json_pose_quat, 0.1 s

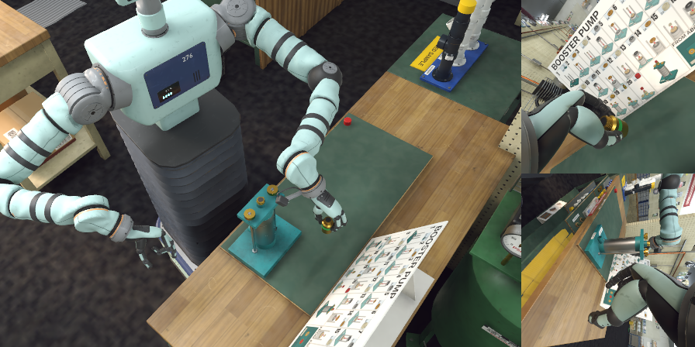R 397 -308 164, 55 -15 -82, 27 96 1, 32, tips 13 8 105, 13 70 106, 5 37 62. L 591 67 150, 0 0 -100, -94 -35 0, 22, tips 12 -21 104, 18 -55 105, 3 -56 105. Base. Camera 949 -385 1144, -48 35 -80, 64 76 -5
{"right": {"position": [0.397, -0.308, 0.164], "rotation": [0.299, 0.129, 0.945, -0.038], "gripper": 0.032, "thumb": [0.013, 0.008, 0.105], "index": [0.013, 0.070, 0.106], "middle": [0.005, 0.037, 0.062]}, "left": {"position": [0.591, 0.067, 0.150], "rotation": [0.001, 0.821, -0.571, 0.003], "gripper": 0.022, "thumb": [0.012, -0.021, 0.104], "index": [0.018, -0.055, 0.105], "middle": [0.003, -0.056, 0.105]}, "base": [0.000, 0.000, 0.000]}

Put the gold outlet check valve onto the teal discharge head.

{"right": {"position": [0.397, -0.308, 0.163], "thumb": [0.013, 0.009, 0.105]}, "left": {"position": [0.566, 0.043, 0.191], "rotation": [0.002, 0.821, -0.571, -0.001], "gripper": 0.007, "thumb": [0.014, -0.038, 0.099], "index": [0.017, -0.045, 0.102], "middle": [0.003, -0.051, 0.103]}}
